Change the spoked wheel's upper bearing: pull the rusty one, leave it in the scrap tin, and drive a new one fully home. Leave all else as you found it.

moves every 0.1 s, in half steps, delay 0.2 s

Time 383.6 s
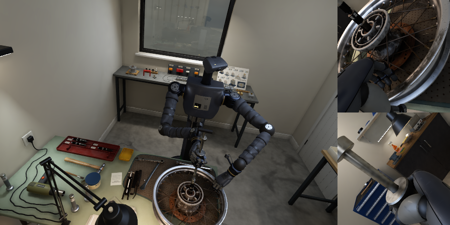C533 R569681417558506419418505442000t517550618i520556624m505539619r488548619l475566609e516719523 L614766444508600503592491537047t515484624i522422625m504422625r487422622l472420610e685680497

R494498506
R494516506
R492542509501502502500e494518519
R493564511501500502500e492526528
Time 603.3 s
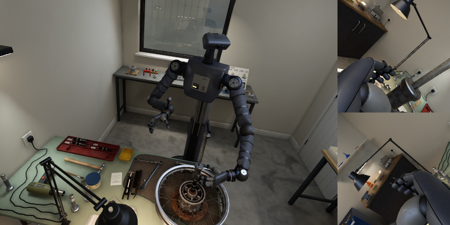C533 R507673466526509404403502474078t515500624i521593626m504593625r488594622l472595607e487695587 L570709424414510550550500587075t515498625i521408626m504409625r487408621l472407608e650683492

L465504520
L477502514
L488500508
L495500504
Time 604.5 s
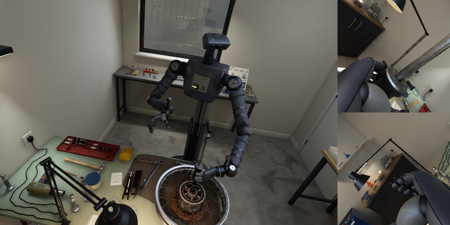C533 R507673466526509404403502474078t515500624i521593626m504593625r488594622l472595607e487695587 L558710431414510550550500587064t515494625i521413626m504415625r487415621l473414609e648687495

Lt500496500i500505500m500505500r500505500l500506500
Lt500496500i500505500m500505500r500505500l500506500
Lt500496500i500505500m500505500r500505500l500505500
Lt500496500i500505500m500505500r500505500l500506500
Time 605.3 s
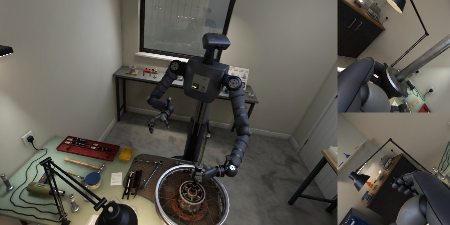C533 R507673466526509404403502474078t515500624i521593626m504593625r488594622l472595607e487695587 L558710431414510550550500587044t515485625i521424626m504427625r487427621l472428609e648687495

Lt500495500i500506500m500505500r500504500l500505500
Lt500495500i500506500m500505500r500504500l500499500
Lt500494500i500506500m500505500r500504500l500499500
Lt500494500i500506500m500505500r500504500
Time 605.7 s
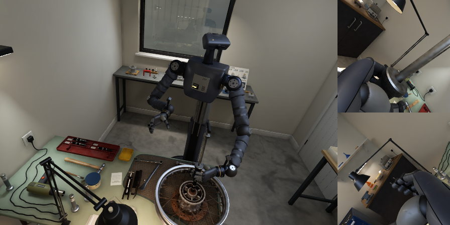C533 R507673466526509404403502474078t515500624i521593626m504593625r488594622l472595607e487695587 L558710430414510550550500587031t515478625i521432626m504434625r487432621l472433609e648687495

Lt500494500i500506500m500505500r500504500
Lt500494500i500506500m500505500r500504500
Lt500495500i500506500m500505500r500504500
Lt500495500i500506500m500505500r500504500
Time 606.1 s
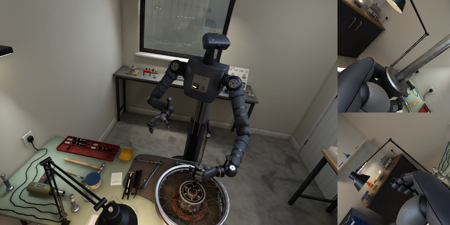C533 R507673466526509404403502474078t515500624i521593626m504593625r488594622l472595607e487695587 L558710431414510550550500587017t515471625i521439626m504440625r487437621l472432609e647687495

Lt500500499i500506500m500505500r500504500
Li500506500m500505500r500504500
Lt500498499i500503499m500501500r500506500
Lt502480494i499512495m500503498r500509500l500501500
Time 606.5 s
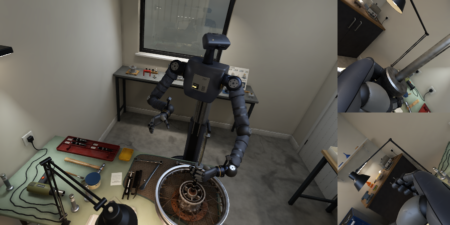C533 R507673466526509404403502474078t515500624i521593626m504593625r488594622l472595607e487695587 L558710431414510550550500587009t515469625i521444627m504446625r487442621l472432609e648687495

Lt504462484i498520490m500507495l500502500
Lt507452472i498525486m501511493l501503500
Lt506459475l501504500
Lt505463478i496521489
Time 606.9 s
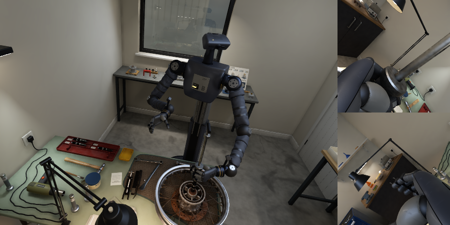C533 R507673467526509404403502474078t515500624i521593626m504593625r488594622l472595607e487695587 L558710431414510550550500587000t516461622i522451624m504452622r487451621l472432609e647687495

Li497522488m500503498
Ll500505499
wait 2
R497504509504502501500 L503492495500494500500
R493510523509504501500 L502482493500486500500
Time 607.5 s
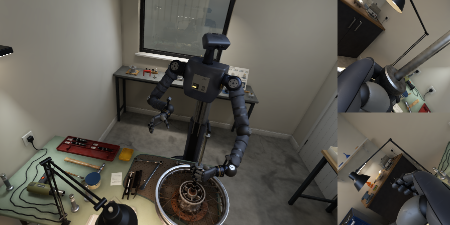C533 R507673467526509404403502474078t515500624i521593626m504593625r488594622l472595607e487695587 L558710431414510550550500587000t516459621i521451624m505455620r487452621l472433609e648687495

R485516545516508503500 L501464491500474500500
R480524566520510504500e479494545 L501446489500464500500
R473530585527512506500e474490555 L503432489498454501500
R468538595534516506500e476488561 L502426487498448501500t506464479i498521488l501504500
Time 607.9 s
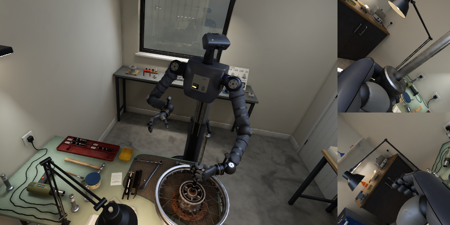C533 R505675471522516404403502478078t515500624i521593626m504593625r488594622l472595607e486695591 L557708430409510540540500592000t515459621i521451623m505455620r487452621l472433609e652689499

R467540597535516505500e478486560 L501424485498446501500
R468538595534516506500e479484558 L502420487498446501500e553428455
R471534583530514507500e483484550 L506428487499444503500e532432449
R475528570525512504500e486486540 L506440487500444500500
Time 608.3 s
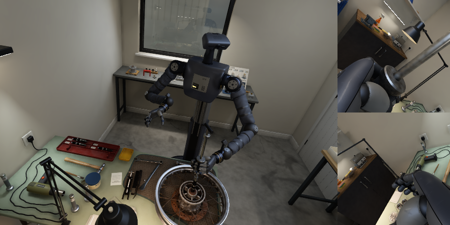C533 R498684492511538408401503489078t515500624i521593626m504593625r488594622l472595607e480693604 L556694427401509504504501600000t515459621i521451623m505455620r487452621l472433609e664685502

R482522548518510503500e492490526 L506446487499446498500t506465480i498521489
R491512530511506503500 L509450489499446498500
R499506515507502502500 L510452491500446500500
L510450491500446500500
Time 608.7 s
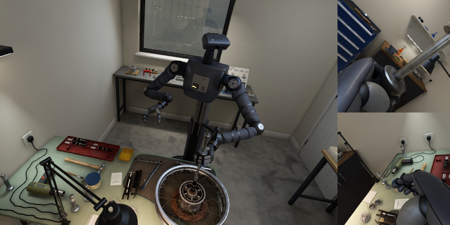C533 R492691508501555416400501499078t515500624i521593626m504593625r488594622l472595607e477690613 L557681423408508463463502593000t515459621i521451623m505455620r487452621l473433609e665678495

L510452492500446500500
L512452492498446501500
L513454494500448500500
L513454496500448500500e407504487
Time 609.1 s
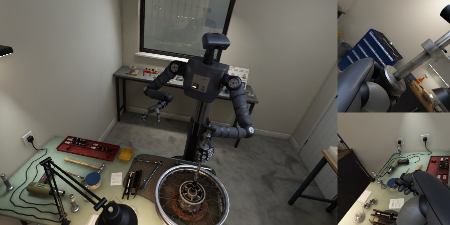C533 R491692509500558418400500499078t515500624i521593626m504593625r488594622l472595607e477689614 L559672420430507429428502570000t515459621i521451623m505455620r487452621l473433609e649685494

R503498501 L511456496500454500500e417494485
L504460501500464500500t506466481l500504499e430490487
L501466504499476498500e449492494
L499470504499486498500e466498501
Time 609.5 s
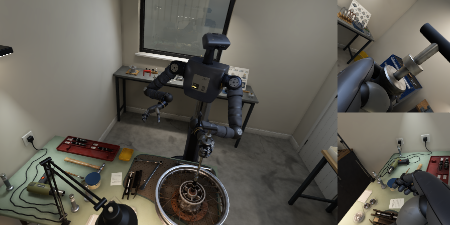C533 R491692509500558418400500499078t515500624i521593626m504593625r488594622l472595607e477689614 L563664418459506409409501541000t516459621i521450623m505455620r488452621l473434609e629687492

L501474504e478502503
L503476503502498499500e486502503
L503476501
L501472502502500499500
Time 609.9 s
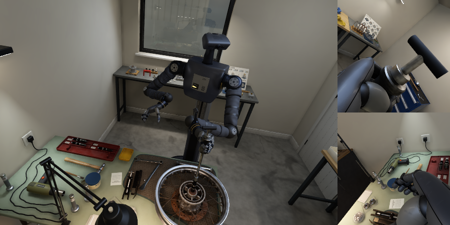C533 R491692509500558418400500499078t515500624i521593626m504593625r488594622l472595607e477689614 L563658418475506403403502526000t515459621i521451623m505455620r488452621l473434608e621686491

L500474506
L499476509
L500480506504500499500
L501486504t506467482l500504500
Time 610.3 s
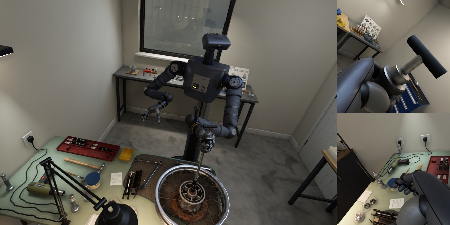C533 R491692509500558418400500499078t515500624i521593626m504593625r488594622l472595607e477689614 L564654417475505403403502525000t515459621i521451623m505455620r488452621l473434608e620686491

L501490504
L501492504504500499500
hold
hold
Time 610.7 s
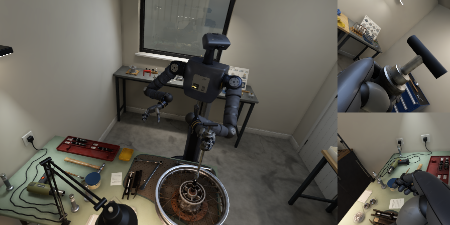C533 R491692509500558418400500499078t515500624i521593626m504593625r488594622l472595607e477689614 L564653417475506403403502525000t515459621i521451623m505455620r488452621l472434609e619685491

hold
hold
R502498506 L502492506
R503496508
hold
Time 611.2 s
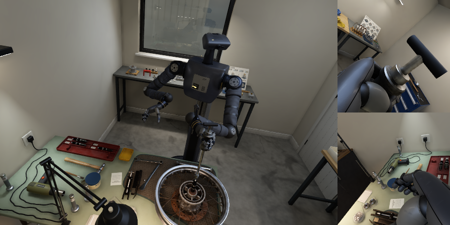C533 R491692509500558418400500499078t515500624i521593626m504593625r488594622l472595607e477689614 L564653417475506403403502525000t515459621i521451623m505455620r488452621l472435609e619685491

L500492506t506467483i498521489l501505499
hold
hold
R503500501 L502484506
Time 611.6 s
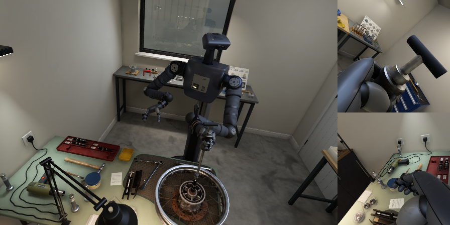C533 R491692510500558418400500499078t515500624i521593626m504593625r488594622l472595607e477689614 L564652418475506403403502525000t515459621i521451623m505455620r488452621l473435609e619685491

R507500496 L502476506e489502506
R513498489 L502468506e480506511
R516498486 L500466506
R518498484 L499468504
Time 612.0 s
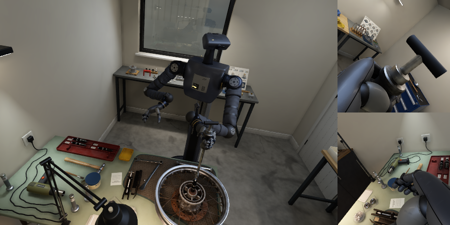C533 R492692508500558418400500499078t515500624i521593626m504593625r488594622l472595607e477690613 L564650418475506403403502525000t515459621i520450623m505455620r488452621l473436608e618685491

R518498484 L499472504
R513498489
R509500495
R504500501
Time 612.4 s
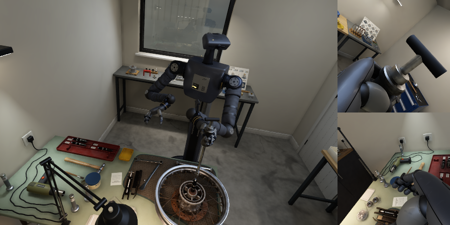C533 R496692504500558418400500499078t515500624i521593626m504593625r488594622l472595607e481693607 L563645418475506403403502525000t515459621i520450623m505455620r488452621l473436608e616685491

L500492506
hold
hold
B498500498
B494500490
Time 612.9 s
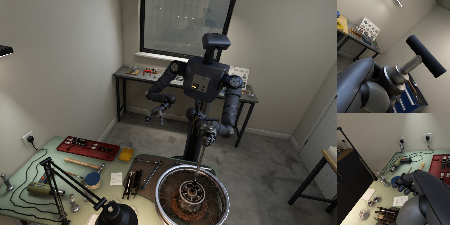C533 R497692503500558418400500499078t515500624i521593626m504593625r488594622l472595607e482694606 L563645418475506403403502525000t515459621i520450623m505455620r488452621l473436608e615685491

Ll499503500 B487500479
B480501467
L499488515 B474501457
R501496515 Ll500505499 B469501450
